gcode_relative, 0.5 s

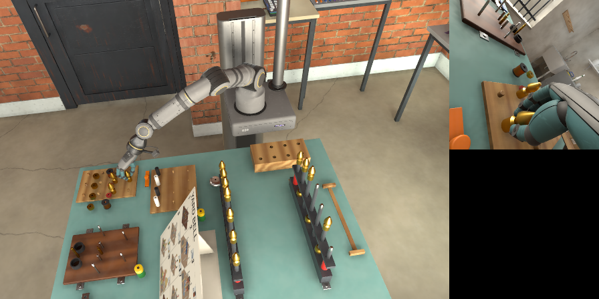R 361 -548 39, -4 -14 -99, 56 -82 9, 12, tips 13 27 104, 20 50 105, 6 51 105. Base. Camera 1255 -231 1070, -68 6 -73, 14 99 -5

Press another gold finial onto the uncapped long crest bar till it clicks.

G91 G1 X-0.3 Y-0.4 Z12.0 A0.0 B0.0 C0.0 S0.0
M100 (thumb) 0.5 8.7 -2.6
M100 (index) -0.9 -3.5 -0.8
M100 (middle) -0.4 -4.0 -1.6
